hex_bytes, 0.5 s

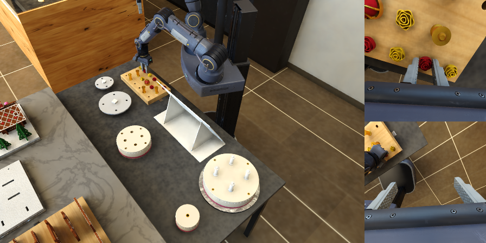R -274 843 1734, 0 100 0, -23 0 97, 110. L -248 1181 1515, 0 100 0, -81 0 58, 25. Base. Camera 1235, 0 75 66, 100 0 0

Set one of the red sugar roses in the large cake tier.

8008008008008008000008AC799524800800800D8B800800800
